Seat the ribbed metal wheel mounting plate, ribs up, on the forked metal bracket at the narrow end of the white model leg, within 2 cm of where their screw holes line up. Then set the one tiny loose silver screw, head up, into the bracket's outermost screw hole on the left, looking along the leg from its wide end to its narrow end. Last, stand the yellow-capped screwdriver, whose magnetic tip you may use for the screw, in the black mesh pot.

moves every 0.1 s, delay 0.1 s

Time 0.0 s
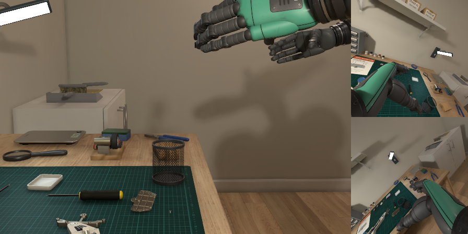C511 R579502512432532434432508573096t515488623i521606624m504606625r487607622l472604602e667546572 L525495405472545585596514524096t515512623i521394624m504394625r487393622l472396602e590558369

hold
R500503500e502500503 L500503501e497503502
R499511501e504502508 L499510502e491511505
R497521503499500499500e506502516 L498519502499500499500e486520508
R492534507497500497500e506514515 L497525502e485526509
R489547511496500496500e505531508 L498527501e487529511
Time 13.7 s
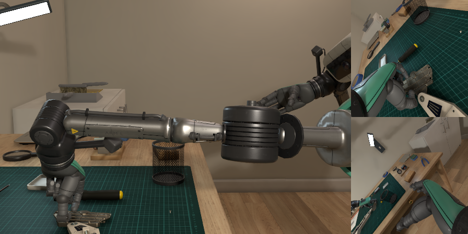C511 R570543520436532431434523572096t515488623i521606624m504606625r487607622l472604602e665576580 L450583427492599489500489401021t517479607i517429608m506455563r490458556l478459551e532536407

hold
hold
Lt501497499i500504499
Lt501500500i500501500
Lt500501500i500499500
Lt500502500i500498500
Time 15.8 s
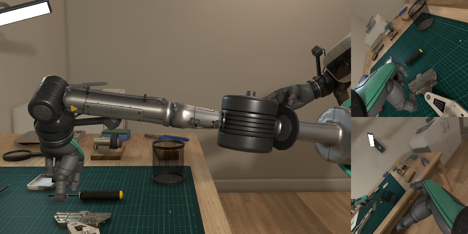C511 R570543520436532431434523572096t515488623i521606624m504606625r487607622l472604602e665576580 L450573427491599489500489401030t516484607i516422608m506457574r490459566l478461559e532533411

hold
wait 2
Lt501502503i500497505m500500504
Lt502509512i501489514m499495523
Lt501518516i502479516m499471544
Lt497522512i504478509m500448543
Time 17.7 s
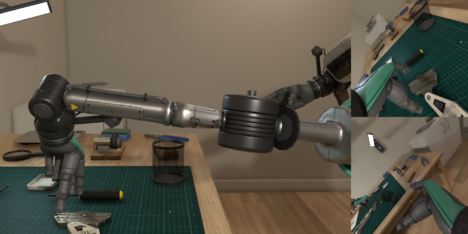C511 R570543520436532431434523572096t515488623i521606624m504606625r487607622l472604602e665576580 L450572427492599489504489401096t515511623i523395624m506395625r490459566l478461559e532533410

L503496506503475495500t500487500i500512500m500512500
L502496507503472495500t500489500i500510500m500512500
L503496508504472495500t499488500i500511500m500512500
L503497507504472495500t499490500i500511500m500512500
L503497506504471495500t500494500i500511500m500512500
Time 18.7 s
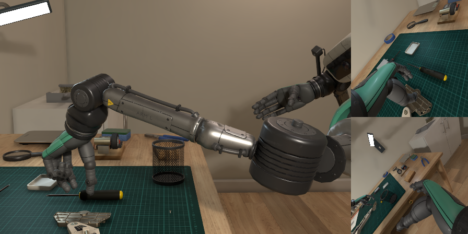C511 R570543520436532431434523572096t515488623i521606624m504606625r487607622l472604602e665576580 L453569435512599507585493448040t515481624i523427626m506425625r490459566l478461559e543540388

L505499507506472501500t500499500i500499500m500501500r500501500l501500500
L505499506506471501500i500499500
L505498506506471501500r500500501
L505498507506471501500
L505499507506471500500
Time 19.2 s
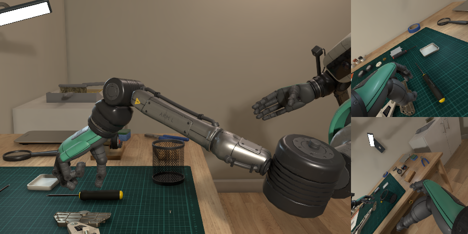C511 R570543520436532431434523572096t515488623i521606624m504606625r487607622l472604602e665576580 L455568439503597523600497499038t515480624i523427625m506427625r490460566l479461559e547546383

L505499508506472500500
L505499508506472501500
L506500508505471503500
L506500508504471504500
L506500508503471504500
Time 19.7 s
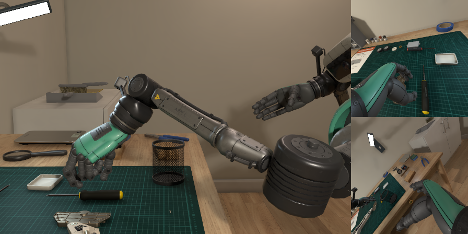C511 R570543520436532431434523572096t515488623i521606624m504606625r487607622l472604602e665576580 L458568444485594531586497550038t515480624i523427625m506427625r490460566l479461559e547546384

L506501508502471505500
L506501509502472506500
L505501510502472506500e485484521
L505501510502471506500e483485525
L505501510502472505500
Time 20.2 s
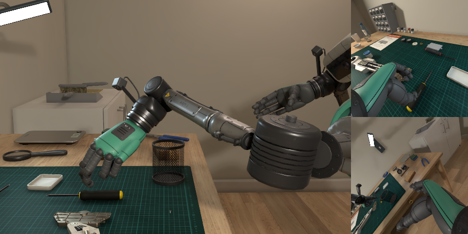C511 R570543520436532431434523572096t515488623i521606624m504606625r487607622l472604602e665577580 L460568448461590521548501587038t515480624i523427625m506427625r490460566l479461559e541538392

L505500510502473505500
L505501508501475505500
L504501507501480504500
L502500505501487503500
L501499502501494501500
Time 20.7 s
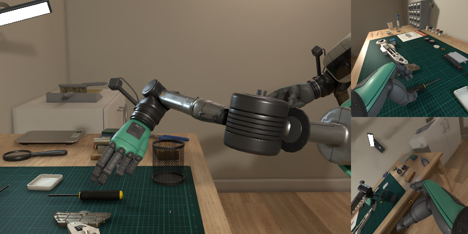C511 R570543520436532431434523572096t515488623i521606624m504606625r487607622l472604602e665577580 L462569452447585501503501600038t515480624i523427625m506427625r490460566l479461559e534531406

L501499500500498500500
hold
L500500500
hold
hold
L500508500
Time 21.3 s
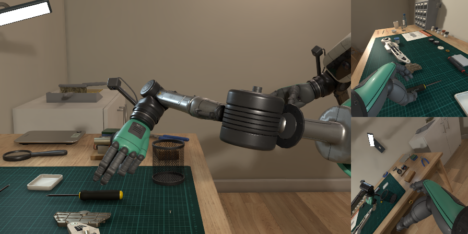C511 R570543520436532431434523572096t515488623i521606624m504606625r487607622l472604602e665577580 L462569453446584498497500600038t515480624i523427625m506427625r490460566l479461559e533531409

L500516500
L501518500
L501515500
L500513500
L500511499
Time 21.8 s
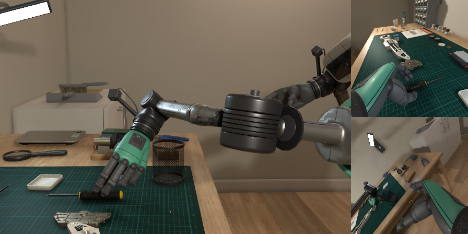C511 R570543520436532431434523572096t515488623i521606624m504606625r487607622l472604602e665577580 L462576453446584498497500600038t515480624i523427625m506427625r490460566l479461559e533532409

L501506500
hold
L500499500
Lt500497500i500503500m500503500
Lt500495500i500505500m500505500
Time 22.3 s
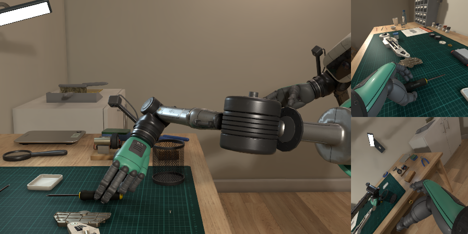C511 R570543520436532431434523572096t515488623i521606624m504606625r487607622l472604602e665576580 L462579453446584498497500600038t515480624i523427625m506427625r490460566l479461559e533533409

Lt500495500i500505500m500505500
Lt500495500i500505500m500505500
Lt500496500i500505500m500505500
Lt500496500i500505500m500505500
Lt500496500i500505500m500505500
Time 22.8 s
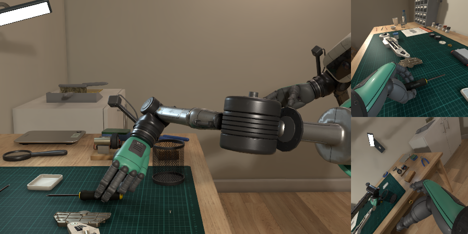C511 R570543520436532431434523572096t515488623i521606624m504606625r487607622l472604602e665577580 L462579453446584498497500600022t515472624i523435626m506435625r490460566l479461559e533533409

Lt500496500i500506500m500505500
Lt500501500i500506500m500500499
Li500504500
Lt500493498i500501499m500503499r500500499
Lt501487497i499502498m500506499r500500497l500500498
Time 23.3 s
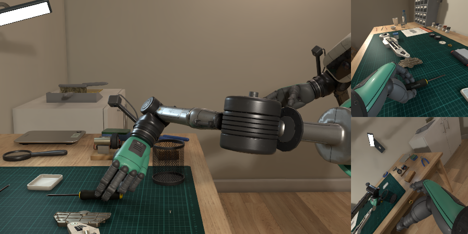C511 R570543520436532431434523572096t515488623i521606624m504606625r487607622l472604602e665577580 L462579453446584498497500600019t515473625i524441626m506437625r490460566l479461559e533533409

hold
Lt500490498i499504499r500500497l500500497
Lr500500497
Lm499506498r500500497l501500498
Lr500500497l501499498
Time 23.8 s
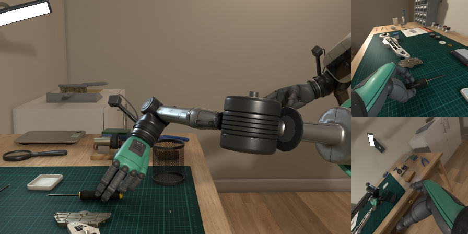C511 R570543520436532431434523572096t515488623i521606624m504606625r487607622l472604602e665577580 L462579453446584498497500600016t515470625i523441625m507438626r490460562l479460556e533533409

Lt500490497r500500497l500499498
Lm500506497l500500498
L500496500t500489497r499499497l500500498
L500489500l500499498
L500481500
L501476500r500499499l500499499
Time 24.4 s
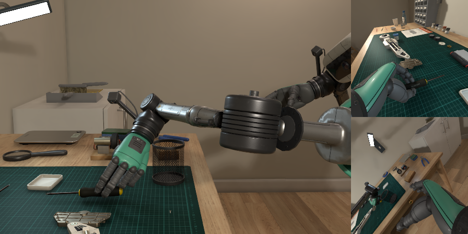C511 R570543520436532431434523572096t515488623i521606624m504606625r487607622l472604602e665577580 L462576453446584498497500600015t515470624i523441625m506438625r490459557l479459552e533532409

L501477500m500507497r500498499
L500482500t501488497i500504498
L500488500
hold
hold
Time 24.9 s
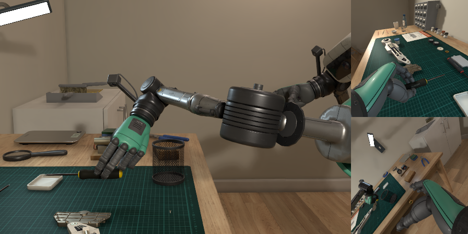C511 R570543520436532431434523572096t515488623i521606624m504606625r487607622l472604602e665577580 L462567453446584498497500600015t516470624i524441625m507438625r490457556l478458551e533529409

hold
L504494498497502495500t500490498i499503500m499506498
L508489497494504489500t500491498i499502500
L512484498491507483500t500492498m499505498e503480508
L515481497489509478500t500493498m500505498r500500501e507464513
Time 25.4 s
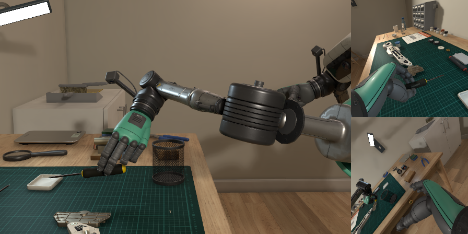C511 R570543520436532431434523572096t515488623i521606624m504606625r487607622l472604602e665576580 L465564452456589495502507600016t516470625i523441626m506438625r490457556l478458551e533528409

L517477496488509476500i500502499l500501501e511457517
L517477495487509476500t500494498r500500502e512460520
L517480495486509477500i500501500l501501502e513466521
L518481496486510478500r500501502e514469521
L519484496485513480500t500494499m500504499e514474517
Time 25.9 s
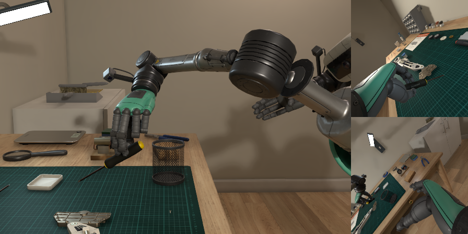C511 R570543520436532431434523572096t515488623i521606624m504606625r487607622l472604602e666576580 L475554449495597476526525593016t516471624i524441626m506438625r490458558l478460553e539508419

L520486496483515482500e515477512
L521489496482516483500l500500501e514480509
L522489496483517484500e514482505
L522490496483517485500e515484501
L523491495483517486500e515486498
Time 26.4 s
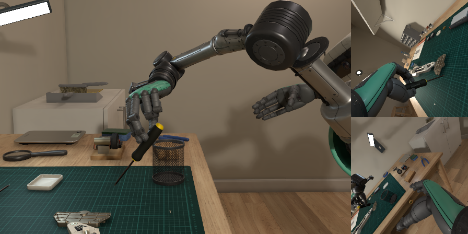C511 R570543520436532431434523572096t515488623i521606624m504606625r487607622l472604602e666576580 L487546445514582445561537570016t516471625i524441626m507438626r490458559l478460554e547496424

L526494494483519488500
L529496494484522491500
L532498493486524494500
L533501491488525496500
L531503491489523497500
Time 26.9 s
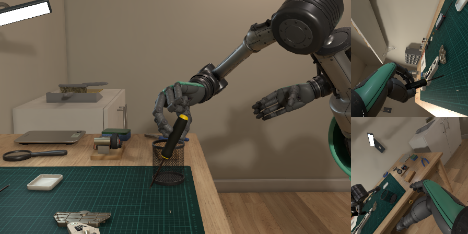C511 R570543520436532430434523572096t515488623i521606624m504606625r487607622l472604602e665577580 L502543441498560420587540528016t516471625i524441626m507438626r490458559l478460554e557489418

L528504493491520497500e516500472
L518508496494513498500e502508478
L508513498497506499500e493509491
L502514499e492505501
L500510500
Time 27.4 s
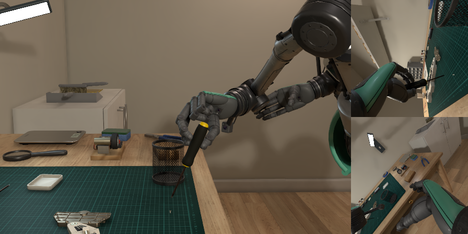C511 R570543520436532431434523572096t515488623i521606624m504606625r487607622l472604602e665577580 L511548438478550416592538498016t516471625i524441626m507438626r490459559l478460554e562490406

L500505500
hold
Lr500500501
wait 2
L500503500
L500506500
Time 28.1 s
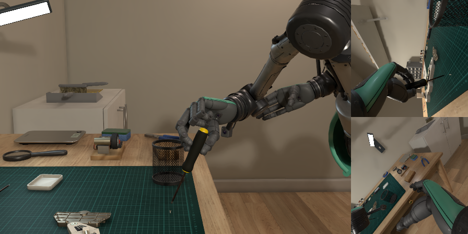C511 R570543520436532431434523572096t515488623i521606624m504606625r487607622l472604602e665576580 L511550438478550416592538499016t516471625i524441626m507438626r490458560l478460554e560490407

L499507500
L499506501
L500504501
L500502500
hold
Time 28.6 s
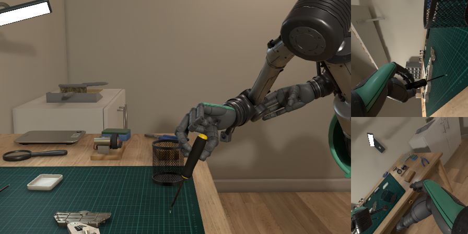C511 R570543520436532431434523572096t515488623i521606624m504606625r487607622l472604602e665576580 L511553438479550416592538499016t516471625i524441626m507438626r490458560l478460554e558491408

hold
hold
L501500500
L501501500
hold
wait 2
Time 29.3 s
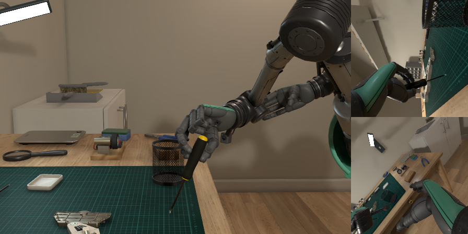C511 R570543520436532431434523572096t515488623i521606624m504606625r487607622l472604602e665576580 L511554438479550416592538499016t516471625i524441626m507438626r490458560l478460554e558491408

hold
hold
hold
hold
L500499501
hold
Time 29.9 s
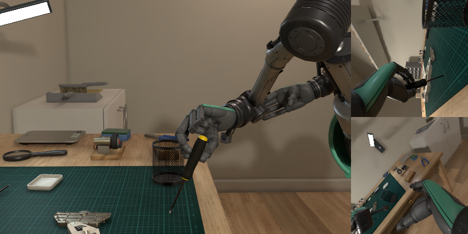C511 R570543520436532431434523572096t515488623i521606624m504606625r487607622l472604602e665576580 L511554438479550416592538499016t516471625i524441626m507438626r490458560l478460554e558491408

hold
hold
hold
hold
hold
L501500499
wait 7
L500500499
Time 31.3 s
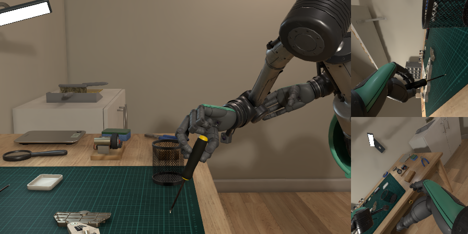C511 R570543520436532431434523572096t515488623i521606624m504606625r487607622l472604602e665576580 L511554438479550416592538499016t516471625i524441626m507438626r490458560l478460554e558491408

hold
hold
hold
hold
L500496500
L500494500
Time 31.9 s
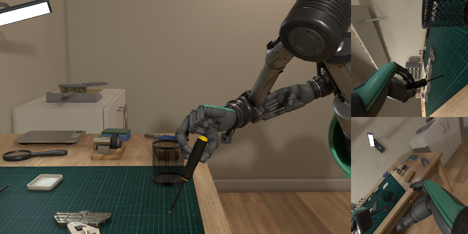C511 R570543520436532431434523572096t515488623i521606624m504606625r487607622l472604602e665576580 L511554438478550416592538499016t516471625i524441626m507438626r490458560l478460554e558491408

hold
hold
L500499500
hold
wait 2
L500498497505495500500
